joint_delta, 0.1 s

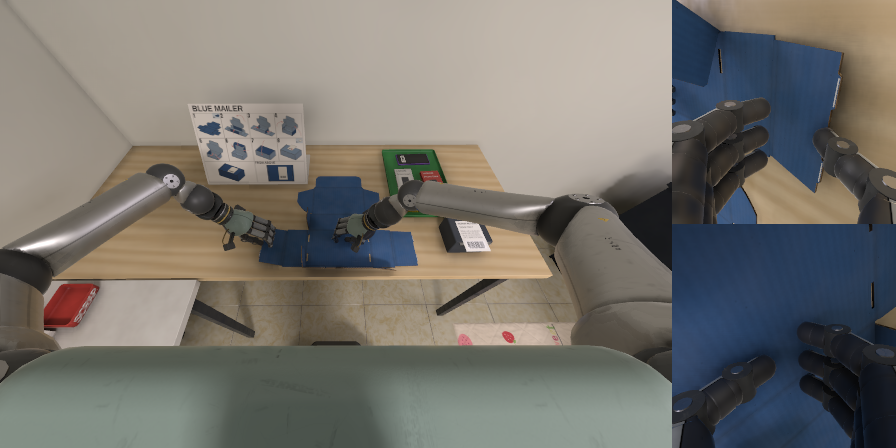R joints 66 36 -95 97 -42 -11 65, 521 -26 22, 16 48 -86, 24 83 51, 16, tips 0 -15 141, 23 19 147, 0 19 147, -23 19 147. L joints 48 57 -60 94 -70 6 27, 489 232 61, -1 -53 -85, 2 85 -53, 33, tips 0 32 147, 23 -19 146, 0 -19 147, -23 -19 147. Torso joints 782. Base. Head 0 56. Camera 120 4 697, 56 0 -83, 0 -100 0

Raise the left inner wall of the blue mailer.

R486495491481514502484539t500461507i500500500m500500500r500500500 L554459470542444414588485t500481495i500500500m500500499r500500499 T498 B500500500
